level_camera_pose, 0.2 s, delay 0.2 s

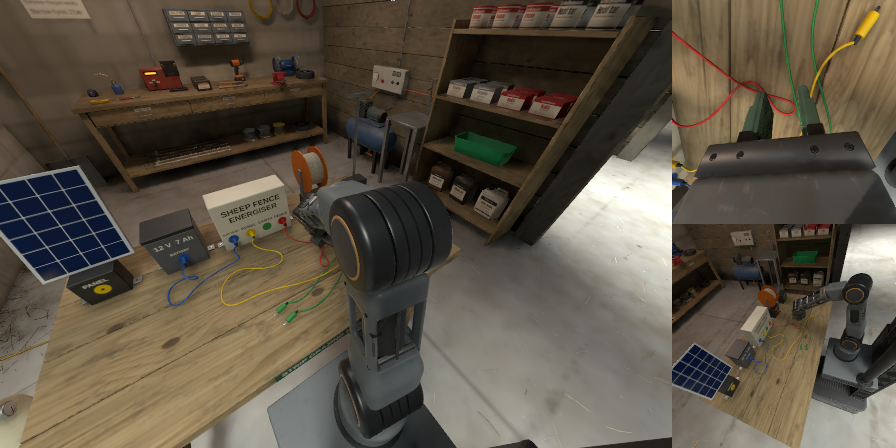R -14 512 495, 25 90 35, 81 1 -59, 33. Base. Camera 601, 0 66 75, 100 0 0
R496628374525590535581501441033 B500500500

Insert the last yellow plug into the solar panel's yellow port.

R521632371538590519544501410033
